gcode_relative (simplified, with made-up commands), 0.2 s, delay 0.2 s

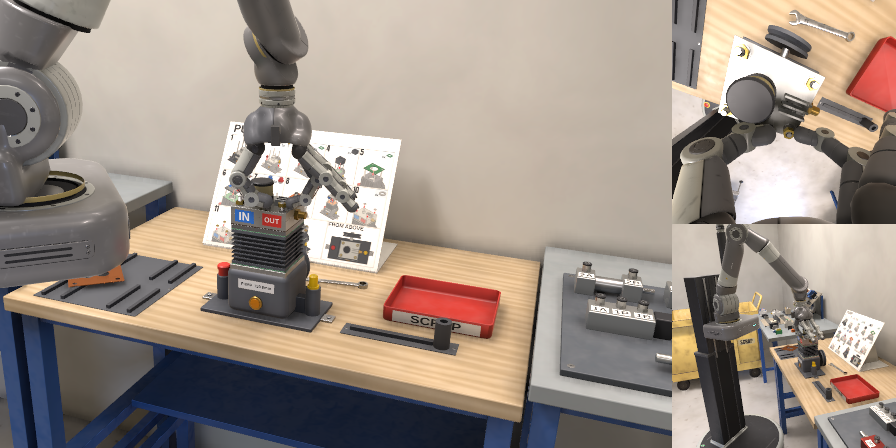R 448 163 997, 2 -1 -100, 91 -40 3, 21, tips 0 -22 158, 30 125 157, 0 22 161, -30 125 157. Base. Camera 46 -879 1354, 42 85 -33, 90 -43 4

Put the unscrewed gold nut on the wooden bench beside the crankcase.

G91 G1 X0.0 Y-0.9 Z0.2 A0.0 B0.0 C0.0 S18.5
